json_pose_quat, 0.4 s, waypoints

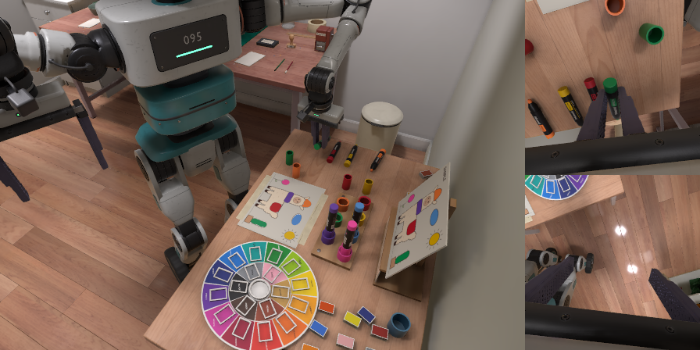R 336 -381 337, 0 0 -100, 0 -100 0, 128. L 317 315 65, -8 21 -97, -93 -36 0, 19. Base. Camera 912 -332 759, -59 41 -70, 59 81 -2
{"right": {"position": [0.336, -0.381, 0.337], "rotation": [0.000, -1.000, 0.000, 0.000], "gripper": 0.128}, "left": {"position": [0.317, 0.315, 0.065], "rotation": [0.063, -0.820, 0.561, 0.094], "gripper": 0.019}, "base": [0.000, 0.000, 0.000]}

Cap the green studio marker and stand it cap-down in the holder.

{"left": {"position": [0.327, 0.289, 0.120], "rotation": [-0.099, -0.764, 0.628, -0.112], "gripper": 0.000}}
